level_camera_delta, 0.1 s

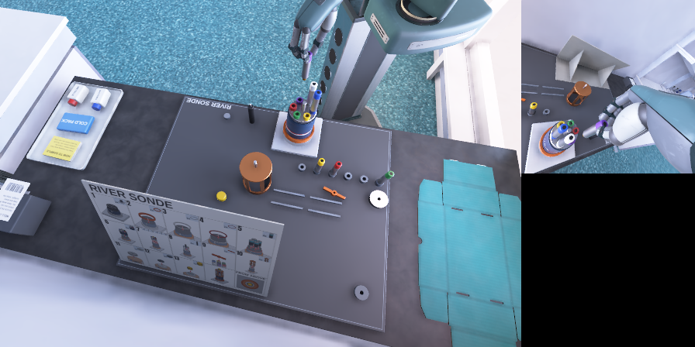R 97 410 446, 0 100 0, -84 0 -55, 9, tips 15 34 124, 24 58 125, 6 58 125. Base. Camera 732, -2 93 36, 100 2 0

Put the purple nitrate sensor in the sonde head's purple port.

R500503500500499501491t500515495i498491497m499492496 B500500500
